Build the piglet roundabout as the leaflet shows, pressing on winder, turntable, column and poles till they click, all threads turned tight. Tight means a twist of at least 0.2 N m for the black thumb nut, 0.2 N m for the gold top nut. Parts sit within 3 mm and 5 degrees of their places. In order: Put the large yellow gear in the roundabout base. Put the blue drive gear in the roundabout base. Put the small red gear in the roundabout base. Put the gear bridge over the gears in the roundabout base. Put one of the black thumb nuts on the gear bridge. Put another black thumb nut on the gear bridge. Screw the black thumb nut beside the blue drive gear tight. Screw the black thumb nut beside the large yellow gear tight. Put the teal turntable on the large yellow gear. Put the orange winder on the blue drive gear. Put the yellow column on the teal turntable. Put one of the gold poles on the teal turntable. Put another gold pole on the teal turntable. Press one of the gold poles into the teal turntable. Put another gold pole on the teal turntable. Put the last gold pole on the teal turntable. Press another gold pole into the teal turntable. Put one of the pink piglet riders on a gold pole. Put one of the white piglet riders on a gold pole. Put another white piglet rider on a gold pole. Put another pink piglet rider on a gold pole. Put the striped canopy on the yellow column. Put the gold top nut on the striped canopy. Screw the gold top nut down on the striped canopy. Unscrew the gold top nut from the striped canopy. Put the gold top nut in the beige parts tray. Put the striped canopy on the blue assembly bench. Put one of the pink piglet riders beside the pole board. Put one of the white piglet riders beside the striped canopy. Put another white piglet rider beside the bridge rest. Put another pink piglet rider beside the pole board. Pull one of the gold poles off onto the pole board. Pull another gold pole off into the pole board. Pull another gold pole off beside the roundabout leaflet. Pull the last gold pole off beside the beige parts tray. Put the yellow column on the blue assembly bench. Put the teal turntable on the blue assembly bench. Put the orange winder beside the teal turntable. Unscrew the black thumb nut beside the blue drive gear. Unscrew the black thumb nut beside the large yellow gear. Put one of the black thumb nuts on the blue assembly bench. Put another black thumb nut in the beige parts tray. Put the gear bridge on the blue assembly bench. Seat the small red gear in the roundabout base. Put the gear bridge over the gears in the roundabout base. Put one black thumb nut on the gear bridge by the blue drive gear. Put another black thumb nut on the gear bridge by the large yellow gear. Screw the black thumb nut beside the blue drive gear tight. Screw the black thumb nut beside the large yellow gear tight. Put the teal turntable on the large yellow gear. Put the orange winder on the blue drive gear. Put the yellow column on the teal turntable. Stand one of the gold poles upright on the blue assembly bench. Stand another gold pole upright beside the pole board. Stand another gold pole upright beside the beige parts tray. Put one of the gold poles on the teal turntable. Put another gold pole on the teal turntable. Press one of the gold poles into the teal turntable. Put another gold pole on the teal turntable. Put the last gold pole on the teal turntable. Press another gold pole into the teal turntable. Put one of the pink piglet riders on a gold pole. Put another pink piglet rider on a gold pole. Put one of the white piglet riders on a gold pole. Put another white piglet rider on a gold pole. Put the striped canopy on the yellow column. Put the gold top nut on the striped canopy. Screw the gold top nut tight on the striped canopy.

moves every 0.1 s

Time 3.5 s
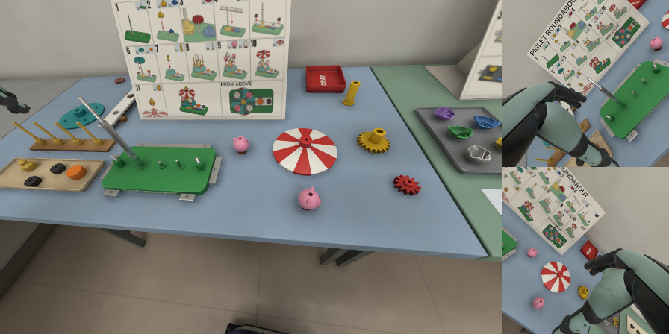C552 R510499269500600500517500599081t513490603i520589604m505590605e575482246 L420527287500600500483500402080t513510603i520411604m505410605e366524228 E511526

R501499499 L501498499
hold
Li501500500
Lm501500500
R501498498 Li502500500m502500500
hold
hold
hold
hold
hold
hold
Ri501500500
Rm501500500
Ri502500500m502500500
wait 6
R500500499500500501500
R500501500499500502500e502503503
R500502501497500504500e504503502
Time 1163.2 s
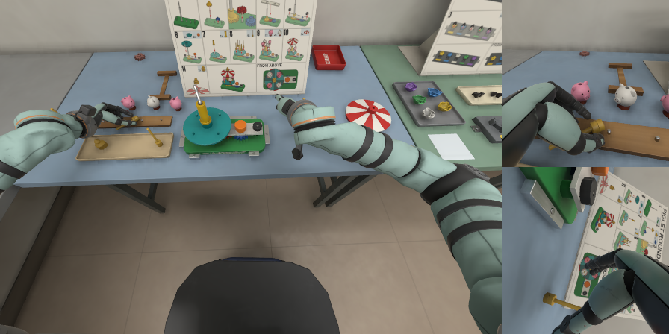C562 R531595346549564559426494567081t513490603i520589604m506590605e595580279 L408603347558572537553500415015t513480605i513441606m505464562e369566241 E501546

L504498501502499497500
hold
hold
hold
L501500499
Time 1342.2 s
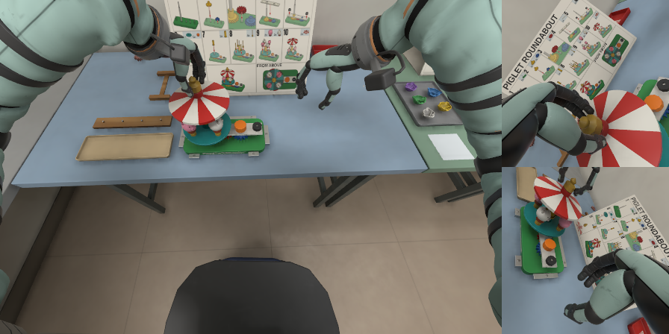C562 R531565323500600500431500572035t512515605i520563605m505563605e604560281 L470563331500600499483499402031t514483605i520440605m505439605e398544288 E501546

L501498499500447500500
L500497499501451500500
L499496499501469500500e520470505
Le509494503
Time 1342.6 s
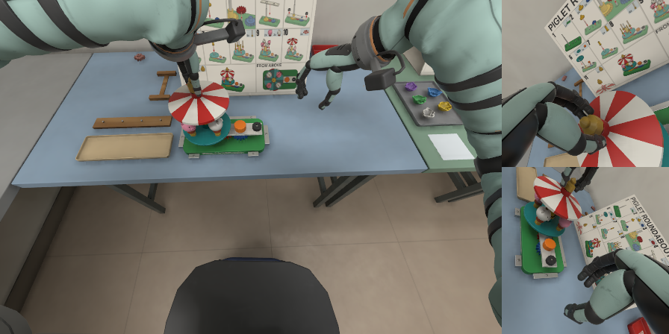C562 R531565323500600500431500572035t512515605i520563605m505563605e604560281 L469562331500600500547500412030t513483605i520440605m506439605e408524292 E501546

hold
hold
hold
hold
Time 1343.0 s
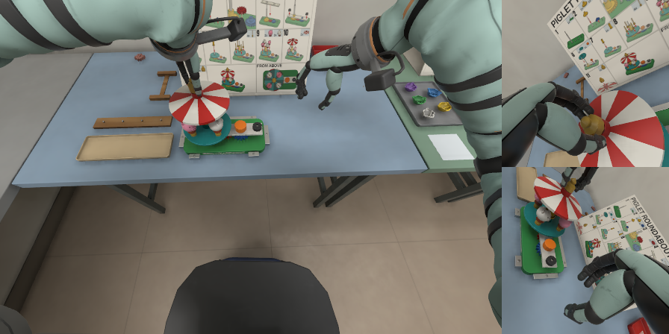C562 R531565323500600500431500572035t512515605i520563605m505563605e604560281 L470563331500600500548500412030t513483605i520440605m506439605e408524292 E501546

Lt499494500i500504501m500505500
L501499499
Lt500494500i500505500m500506500
L500499498500503499500t500497499i499501499m500502499
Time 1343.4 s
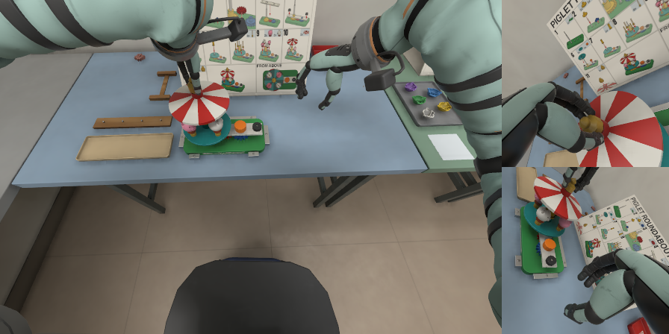C562 R531565323500600500431500572035t512515605i520563605m505563605e604560281 L470563332500600500548500412022t513478605i520443606m506442606e409524292 E501546

L501499498500523499500t501494498i499503499m500503498
L501499498500543500500t501489496i499505498m500506497
L499499498500552500500t501489497i499506498m499508497e476559491
L499499498500554500500i499507498m499509497
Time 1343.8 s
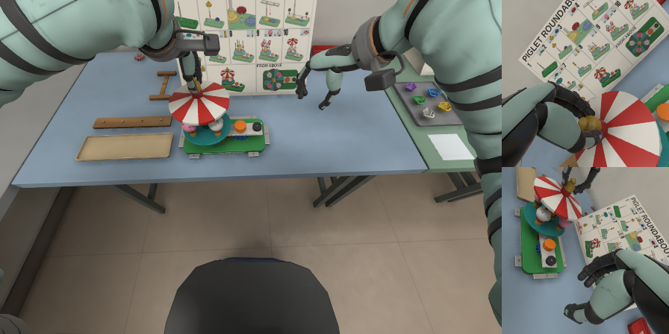C562 R531565323500600500431500572035t512515605i520563605m505563605e604560281 L470563331500600499495499400019t513475604i520444605m505442605e400541289 E501546

L499498499501554500500
L499498499501554499500t499490497m500508498e499541494
L499499499500554499500t499489497i500505499m500507498
L500499499500554500500e515521505
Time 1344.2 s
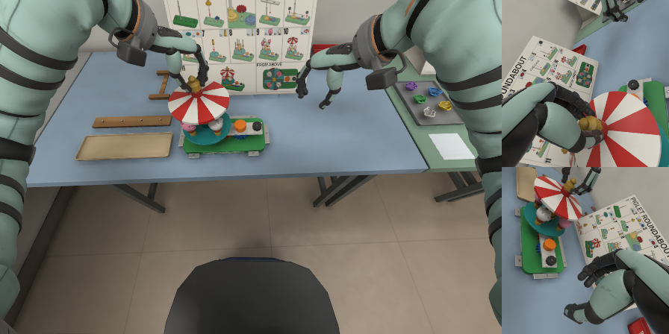C562 R531564323500600500431500572035t512515605i520563605m505563605e604560281 L470562331500600499423499436019t514476604i520445605m505444605e398558286 E501546

L501499499500554500500
L501499500500554500500
L501499500500554500500t498488497e527491517
L501498499500551500500
